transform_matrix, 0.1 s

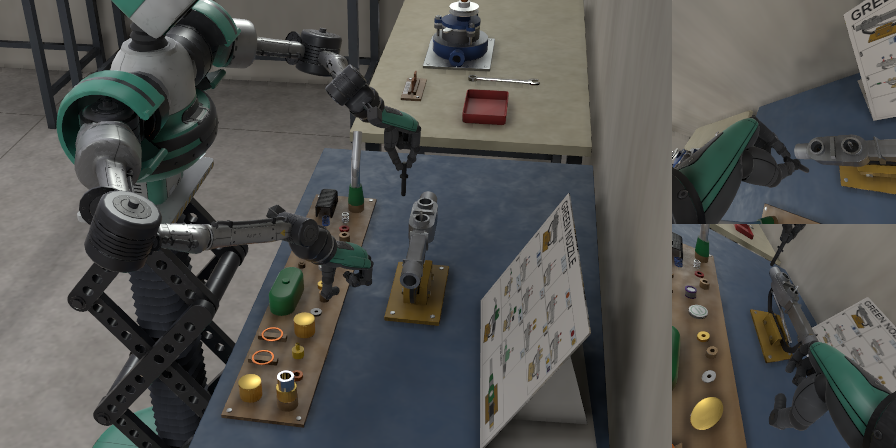R 417 -153 920, 3 5 -100, 68 73 5, 21, tips 16 22 106, 17 71 108, 6 44 74, -10 40 66, -21 38 60. L 477 144 1038, 5 4 -100, -85 -52 -6, 0, tips 15 -37 125, 16 -57 126, 7 -45 63, -10 -42 56, -22 -42 51. Base. Camera 731 -1568 1969, -19 83 -53, 98 21 -3
right matrix: -0.729 0.683 0.031 0.417 0.684 0.728 0.046 -0.153 0.009 0.054 -0.998 0.920; gripper: 0.021; thumb: 0.016 0.022 0.106; index: 0.017 0.071 0.108; middle: 0.006 0.044 0.074; ring: -0.010 0.040 0.066; little: -0.021 0.038 0.060
left matrix: 0.523 -0.851 0.053 0.477 -0.852 -0.522 0.036 0.144 -0.003 -0.064 -0.998 1.038; gripper: 0.000; thumb: 0.015 -0.037 0.125; index: 0.016 -0.057 0.126; middle: 0.007 -0.045 0.063; ring: -0.010 -0.042 0.056; little: -0.022 -0.042 0.051
base: 0.000 0.000 0.000

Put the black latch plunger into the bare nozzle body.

right matrix: -0.770 0.638 0.028 0.392 0.638 0.769 0.039 -0.202 0.004 0.048 -0.999 0.892; gripper: 0.018; thumb: 0.016 0.023 0.106; index: 0.017 0.070 0.108; middle: 0.007 0.044 0.074; ring: -0.011 0.040 0.066; little: -0.021 0.039 0.060
left matrix: 0.516 -0.855 0.062 0.505 -0.857 -0.514 0.035 0.135 0.002 -0.071 -0.997 1.048; thumb: 0.018 -0.052 0.119; index: 0.018 -0.043 0.120; ring: -0.010 -0.043 0.056; little: -0.021 -0.041 0.051
